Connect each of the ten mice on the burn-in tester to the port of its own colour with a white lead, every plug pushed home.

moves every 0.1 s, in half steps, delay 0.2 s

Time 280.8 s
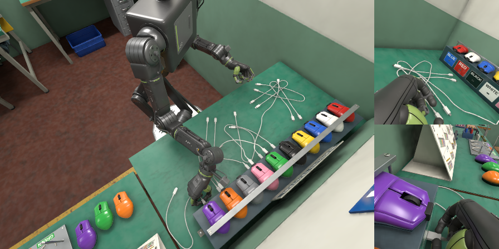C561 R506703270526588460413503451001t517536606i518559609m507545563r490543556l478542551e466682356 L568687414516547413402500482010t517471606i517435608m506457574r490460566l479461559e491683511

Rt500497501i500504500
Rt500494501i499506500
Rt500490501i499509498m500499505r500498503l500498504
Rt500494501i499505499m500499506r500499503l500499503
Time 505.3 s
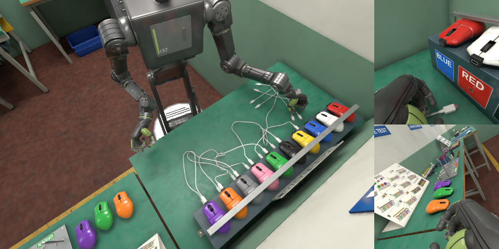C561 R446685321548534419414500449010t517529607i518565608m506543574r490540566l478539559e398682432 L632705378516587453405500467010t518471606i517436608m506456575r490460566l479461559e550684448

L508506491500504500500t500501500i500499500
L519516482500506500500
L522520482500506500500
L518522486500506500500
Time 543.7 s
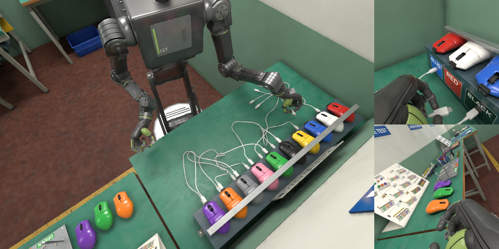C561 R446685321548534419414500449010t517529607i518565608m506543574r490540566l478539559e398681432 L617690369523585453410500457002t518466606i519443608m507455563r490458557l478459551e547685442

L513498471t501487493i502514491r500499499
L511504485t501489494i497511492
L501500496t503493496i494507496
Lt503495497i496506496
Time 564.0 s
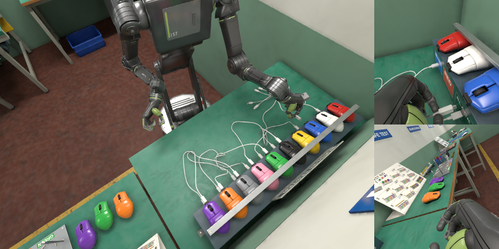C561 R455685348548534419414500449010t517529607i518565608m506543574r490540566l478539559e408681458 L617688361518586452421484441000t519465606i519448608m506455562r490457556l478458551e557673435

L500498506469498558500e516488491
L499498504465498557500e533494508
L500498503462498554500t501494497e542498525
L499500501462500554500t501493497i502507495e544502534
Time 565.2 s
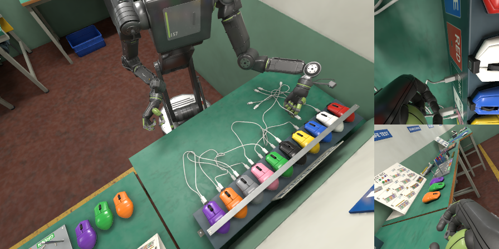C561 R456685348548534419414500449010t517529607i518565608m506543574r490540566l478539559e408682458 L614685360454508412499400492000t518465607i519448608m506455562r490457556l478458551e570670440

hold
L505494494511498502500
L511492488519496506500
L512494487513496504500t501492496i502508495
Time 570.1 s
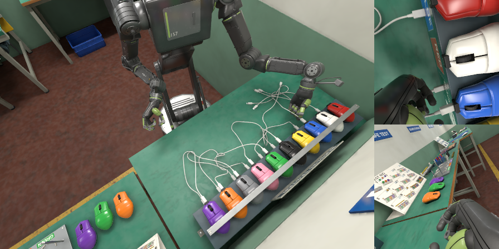C561 R456685348548534419414500449010t517529607i518565608m506543574r490540566l478539559e408682459 L619685355462537415466409475013t517473606i517433608m506457574r490459565l479461559e572667438

L497494500534498450500e506496500
L499494499534498450500
L497498500533498451500
L497498500533498451500
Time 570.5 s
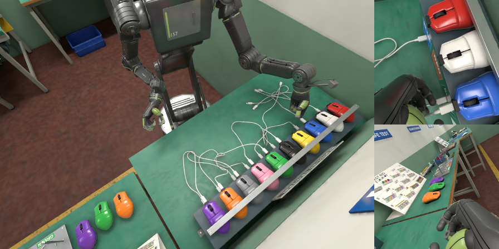C561 R456685348548534419414500449010t517529607i518565608m506543574r490540566l478539559e408681458 L619686356481565426440433457013t517473606i517433608m506457574r490460566l479461559e572668439

L497498500536498451500
L497498500534498453500
L497498500528498460500
L499500501518498471500
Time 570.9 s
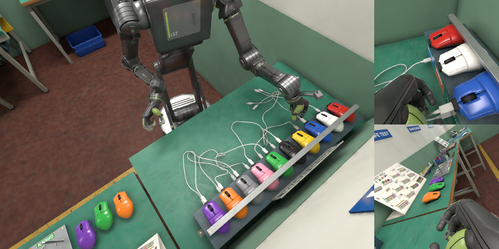C561 R456685348548534419414500449010t517529607i518565608m506543574r490540566l478539559e408681458 L620687356514585449422478442013t517473606i517433608m506457574r490460566l479461559e571667436

L499498501509500484500
hold
hold
hold
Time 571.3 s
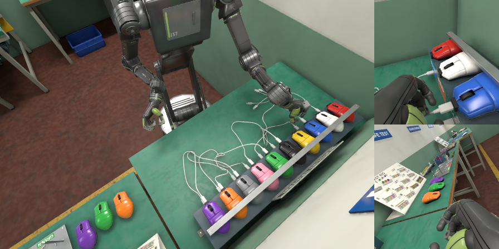C561 R456685348548534419414500449010t517529607i518565608m506543574r490540566l478539559e408681459 L621687357530586460420500440013t517473606i517433608m506457574r490460566l479461559e570666434

L499496501500498500500t501495500i501505500
L499494501500496500500
L499494501i501505500
Lt500498500i500505500
Li500505500
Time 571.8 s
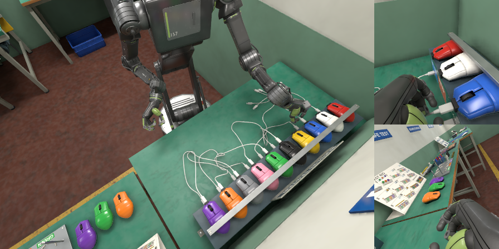C561 R456685348548534419414500449010t517529607i518565608m506543574r490540566l478539559e408681459 L621686357531587461421500439008t518470606i518436608m506457574r490460566l479461559e570665433

Lt499503500i500505500
Lt500504500i501505500
Lt500499500i500502499
Lt501492497i501506496m500500498r500500499l500499499
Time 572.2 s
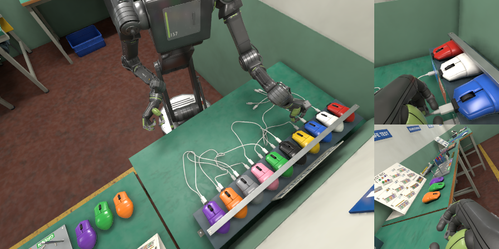C561 R456685348548534419414500449010t517529607i518565608m506543574r490540566l478539559e408681459 L621686357531587461421500438005t517469606i518442608m506457574r490460566l479461559e570665433

Lt501486494i502511492m500500497r500500497l500500497
Lt502484492i503514490m500500497l501500497
Lm500500497r500500497l501500497
Lt502484492i504516490m500500497r500500497l501499497
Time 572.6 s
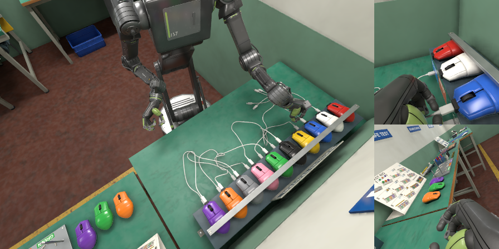C561 R456685348548534419414500449010t517529607i518565608m506543574r490540566l478539559e408681458 L621686357531587461421500438001t518466605i518444608m506457572r490460564l479461558e570665433

Lm500500497
L499500501m500500497r500500497l500500498
L500502500t502485491i504517488m500500497r500500497l500500498
L503502497500498500500
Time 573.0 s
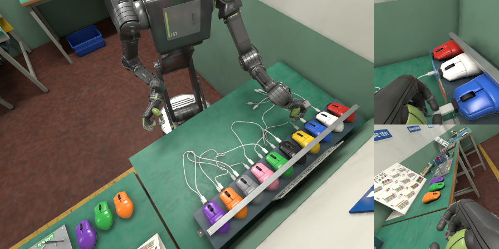C561 R456685348548534419414500449010t517529607i518565608m506543574r490540566l478539559e408681458 L621686357531587461421500438000t518465606i518443609m507456569r490460561l479460554e570665433

L505500491500496500500m500500497r500499498l500499498
L506498487500496500500
L509496484500496500500
L509496484m500499498r499499499l500499499
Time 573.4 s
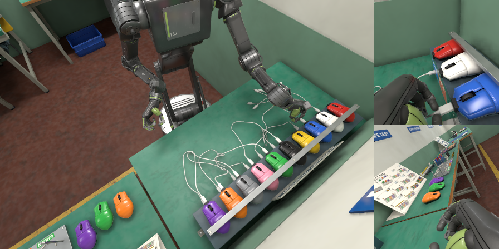C561 R455685348548534419414500449010t517529607i518565608m506543574r490540566l478539559e408681458 L621687357531587462423500437000t517464606i518443609m507456565r491459558l479460552e569665432

hold
L503496494499504499500t503485492i503516491r499499499
L500496500499506499500
L500498500500506500500
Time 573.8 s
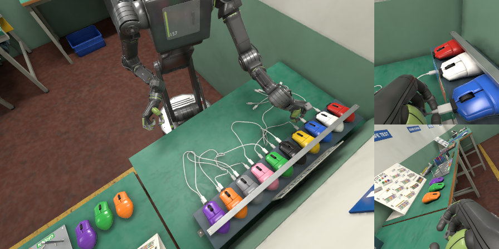C561 R455685348548534419414500449010t517529607i518565608m506543574r490540566l478539559e408681459 L621687356532587462424500436000t517464605i519445607m507455563r490459557l478459551e569663430

Lt502484491i503516490r500498499
hold
hold
L499498499
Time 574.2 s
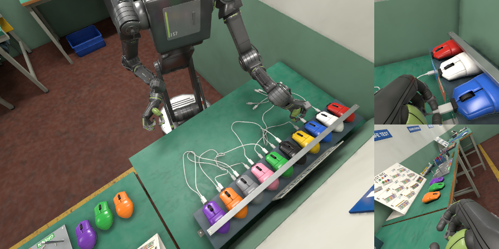C561 R456685348548534419414500449010t517529607i518565608m506543574r490540566l478539559e408681458 L621687356531587461422500438000t517463606i519446608m507455563r490457556l478458551e570665432

L497498500t502484490
L499498501t501489493i502510493m500500502r500501502l500501501
Lt501499498i500499498m500501507r500502505l501502506
Lt500507501i499491500m500500508r500504507l501502505
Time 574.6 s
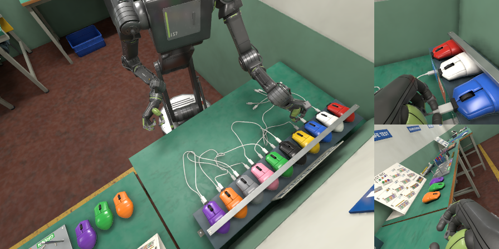C561 R456685348548534419414500449010t517529607i518565608m506543574r490540566l478539559e408681458 L621687356531587460421500438000t518463606i519446608m507455563r490457556l478459551e570665432

Lt500508502i499489501m500501508r500502507l500501504
Lt499508502i498490501r500501505l500500502
Lt500503500i499496501m500500504l500500502
Lr500500502
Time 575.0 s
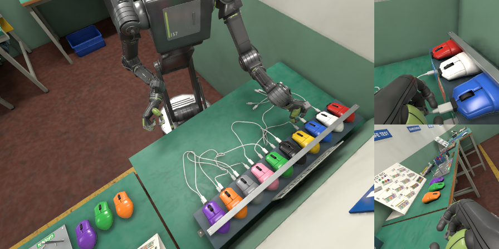C561 R456685348548534419414500449010t517529607i518565608m506543574r490540566l478539559e408681458 L621687356531587461421500438008t518469607i518437608m507456572r490460563l478461556e570665433

L497496503i500501500l500500502
L496488504
L493478510l501500501e510498504
L483466528l501500501
L469462547
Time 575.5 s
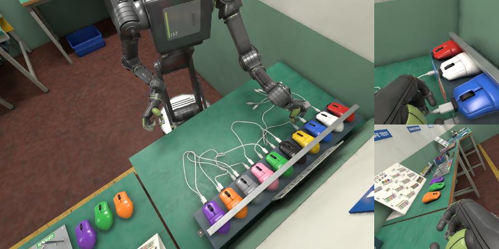C561 R456685348548534419414500449010t517529607i518565608m506543574r490540566l478539559e408681459 L620686357531587461421500438011t518471607i517435608m507456575r490460566l478461559e570665433

L457470566500508500500
L452482578500520500500
L454498585500538500500e517542610
L455514589500554500500e526534639
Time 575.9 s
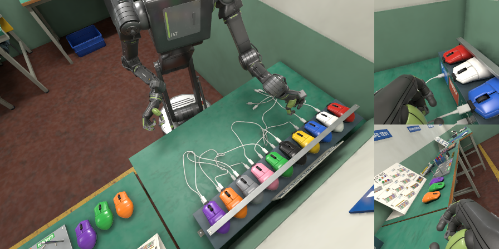C561 R456685348548534419414500449010t517529607i518565608m506543574r490540566l478539559e408681459 L614680366530587460420500440011t518471607i517435608m507456575r490460566l479461559e571669440

L458524589501564501500e527520659
L461526586500566503500e526498669
L461526583499568501500e528474673
L459526582500568500500e527448674
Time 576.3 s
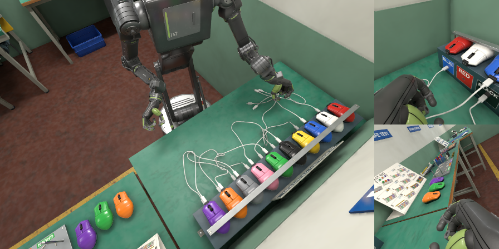C561 R456685348548534419414500449010t517529607i518565608m506543574r490540566l478539559e408682458 L604682384514587452404500474010t518471607i517435608m507456575r490460566l479461560e575677469

L458526583501568501500e520426666
L459526579500566503500e500424647
L467522564499554501500e493430612
L474514547500540500500
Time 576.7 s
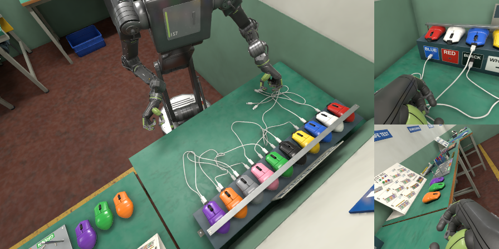C561 R456685348548534419414500449010t517529607i518565608m506543574r490540566l478539559e408681458 L595688400491587451402500518010t518471607i517435608m507456575r490460566l479461560e581667506

L484508524500522500500
hold
hold
hold
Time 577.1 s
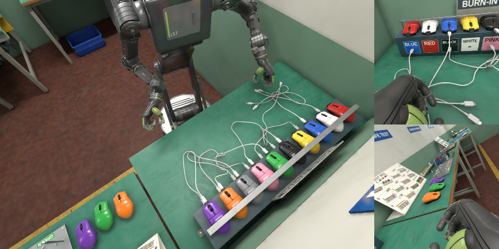C561 R455685348548534419414500449010t517529607i518565608m506543574r490540566l478539559e408682458 L588692413474587458415500553010t518471607i517435608m507456575r490460566l479461560e581654524

hold
hold
L500500500
L501502499
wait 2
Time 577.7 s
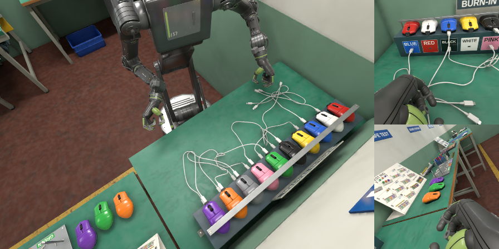C561 R456685348548534419414500449010t517529607i518565608m506543574r490540566l478539559e408682458 L588692413473587458416500554010t518471607i517435608m507456575r490460566l479461560e580654524

hold
B500500495
B500500482
B500499464
B500499449
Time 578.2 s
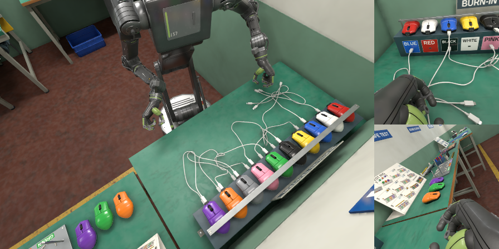C561 R455685348548534419414500449010t517529607i518565608m506543574r490540566l478539559e408682459 L588693412473587458416500554010t518471607i517435608m507456575r490460566l479461560e581654523

L497498497 B500499442
B500499442
B500498449
B499499462
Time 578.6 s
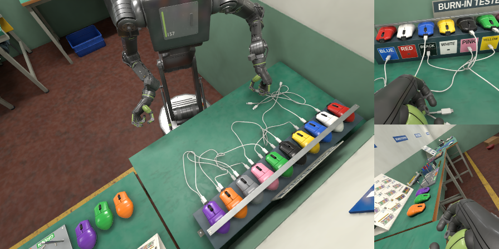C561 R438685353536534413408500462010t517529607i518565608m506543574r490540566l478539559e407682469 L579693398467587462424500565010t518471607i517435608m507456575r490460566l479461560e587654509

B499500480
hold
hold
hold
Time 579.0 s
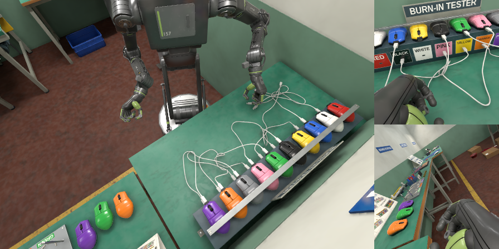C561 R425685358525534410404500473010t517529607i518565608m506543574r490540566l478539559e407682478 L569692387463587466432500574010t518471607i517435608m507456575r490460566l479461560e591654496

hold
hold
L501498501
L518500510
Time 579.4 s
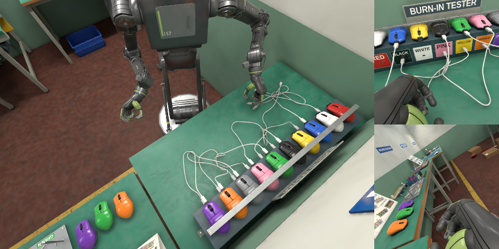C561 R425685358525534410404500473010t517529607i518565608m506543574r490540566l478539559e408682477 L570692387463587466432500574010t518471607i517435608m507456575r490460566l479461560e591654496

L537504522
L551514533
L559522536
L541536526
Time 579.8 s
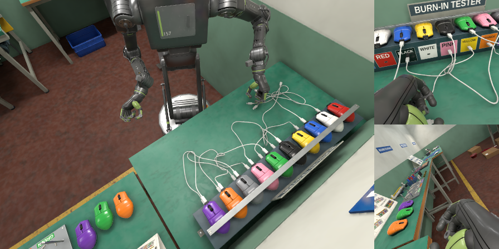C561 R425685358526534410404500473010t517529607i518565608m506543574r490540566l478539559e408682477 L575693390463587466432500574010t518471607i517435608m507456575r490460566l479461560e591650499

L519546512
L506544503
L499532499
L497516497
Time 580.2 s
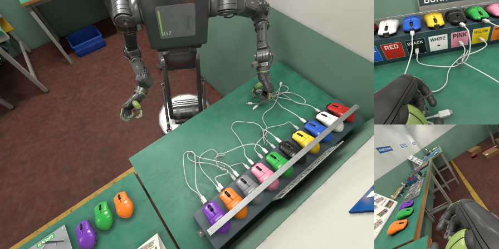C561 R425685359525534410404500473010t517529607i518565608m506543574r490540566l478539559e408682477 L583702395463586466432500574010t518471607i517435608m507456575r490460566l479461560e590646505

L499504499
hold
hold
hold
hold
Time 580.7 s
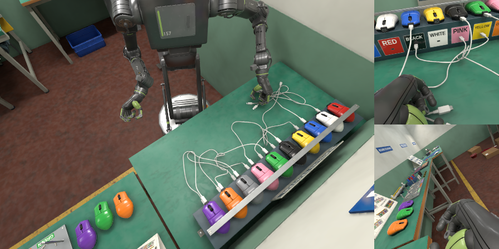C561 R425685358525534410404500473010t517529607i518565608m506543574r490540566l478539559e408682477 L583705395463586466432500574010t518471607i517435608m507456575r490460566l479461560e589648505

L497498497
hold
hold
L499498499
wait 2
Le492508503
Le466534508
L500498497e441558509
Le429566504
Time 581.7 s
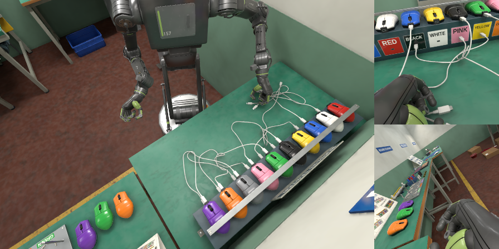C561 R425685358525534410404500473010t517529607i518565608m506543574r490540566l478539559e408682477 L583705395463587466432500574010t518471607i517435608m507456575r490460566l479461560e588649505

L499498499e425566497
Le419566489
L499500499501500499500e415564481
Le412562469
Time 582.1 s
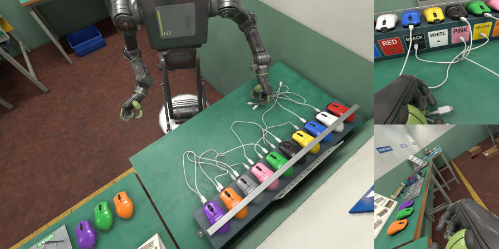C561 R425685359525534410404500473010t517529607i518565608m506543574r490540566l478539559e408682477 L583705395463586466432500574010t518471607i517435608m507456575r490460566l479461560e574663506

Le413558459
Le412554451
Le415548442
Le417540434
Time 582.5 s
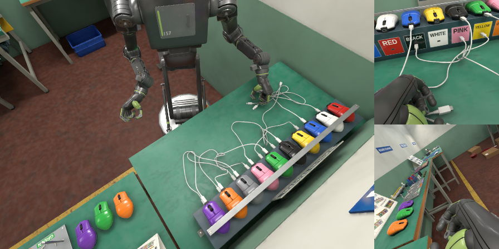C561 R425685359525534410404500473010t517529607i518565608m506543574r490540566l478539559e408682477 L583705395463587466432500574010t518471607i517435608m507456575r490460566l479461560e555676499

Le421532424
Le425524416
Le432518415
Le442510418
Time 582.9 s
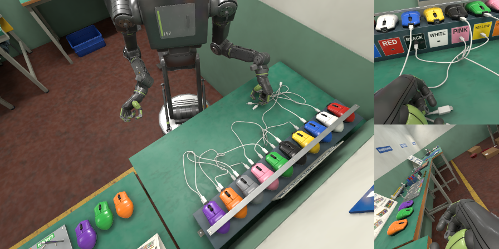C561 R425685358525534410404500473010t517529607i518565608m506543574r490540566l478539559e408682477 L583705395463586466433500574010t518471607i517435608m507456575r490460566l479461560e537685485

L499500499
hold
hold
L501498501500498500500
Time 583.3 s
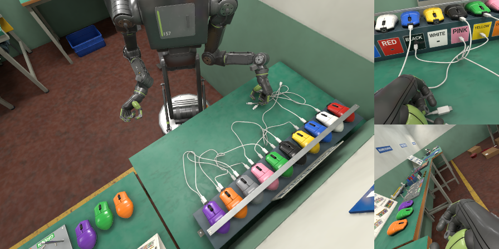C561 R425685358525534410404500473010t517529607i518565608m506543574r490540566l478539559e408682477 L583705395463586466433501574010t518471607i517435608m507456575r490460566l479461560e525687470

hold
L501504493501502501500
L500512482501508501500e527502506
L503518476500510500500e538502518
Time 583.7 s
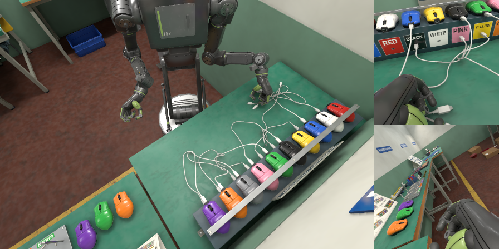C561 R425685358525534410404500473010t517529607i518565608m506543574r490540566l478539559e408682477 L583705395463587466432500573010t518471607i517435608m507456575r490460566l479461560e525687470

L503522479500510500500e541500523
L501522484500508500500e534498522
L500520492e520498520
L500516497e508498515
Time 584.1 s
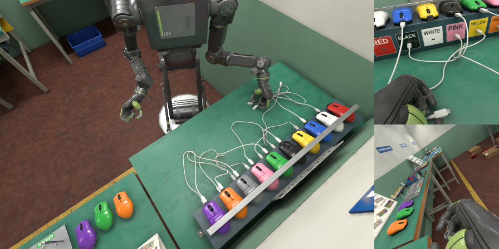C561 R425685358526534410404500473010t517529607i518565608m506543574r490540566l478539559e408682477 L583709391461587469437500578010t518471607i517435608m507456575r490460566l479461560e532688473

hold
Lt499496501i501505500
Lt498496501
Li500505500
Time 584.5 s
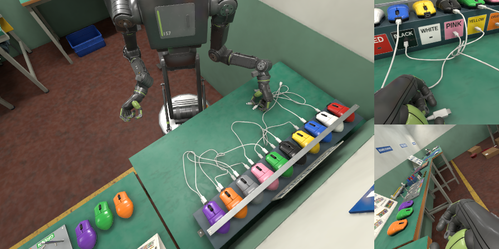C561 R425685359526534409404500473010t517529607i518565608m506543574r490540566l478539559e408682477 L583711390460587469439500579010t519470606i517435608m507456575r490460566l479461560e536687476

Li500505500
L497510497t498497500i500505500
Lt498500500i500505500
Lt499500499i501502498
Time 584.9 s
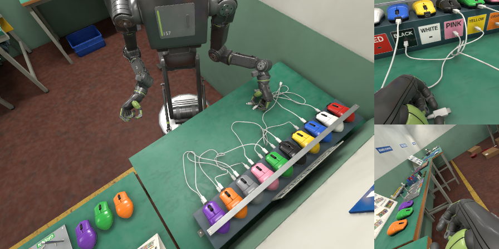C561 R425685359526534409404500473010t517529607i518565608m506543574r490540566l478539559e408682477 L583711390460587470439499579004t519468606i518441608m507456575r490460566l479461560e536687476

Lt499494497i501506496m500500497r500499498l500500498
Lt500489495i502510493r500500497
Lt500488494i503512492m500500497l501500497
Lt500486494i503514492m500500497r500500497
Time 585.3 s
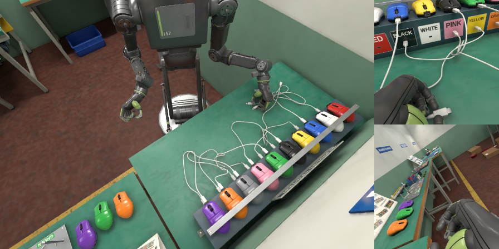C561 R425685358526534410404500473010t517529607i518565608m506543574r490540566l478539559e408682477 L583711390460587470439499579003t519467606i519443608m507456574r490460566l479461559e536687476

Lm500500497r500500497l501499498
Lm500500497r500500497l500500498
Lt500486493m500500497r500500497l500500498
hold
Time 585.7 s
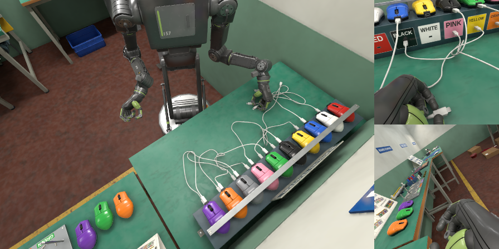C561 R425685359526534409404500473010t517529607i518565608m506543574r490540566l478539559e408682477 L583711390460587470439499579002t519466606i518443608m507456570r490460562l479460556e535687476

L499500499m500500497r500499497l500499498e502498507
L499488499e517496518
L504468498500494500500m500500497r500499498l500499498e527494527
L514446505500484500500t499490494i502511493m500500497r500499498l500499498e537492531
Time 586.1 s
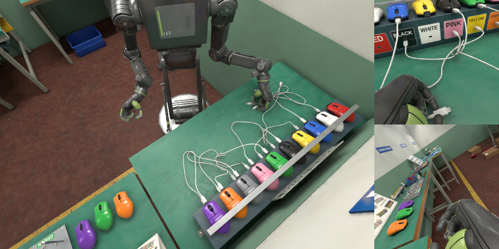C561 R425685359526534410404500473010t517529607i518565608m506543574r490540566l478539559e408682477 L583711390460587470439499579002t519466606i518443608m507456567r490460559l479460554e536687476

L529430513499472499500t499494497i502507496m500499498e540488533
L545422519497456500500r499499499e539486532
L555420520497444500500r499499499e542486525
L556422521500440500500t499493496i501509495r499498499e546488512
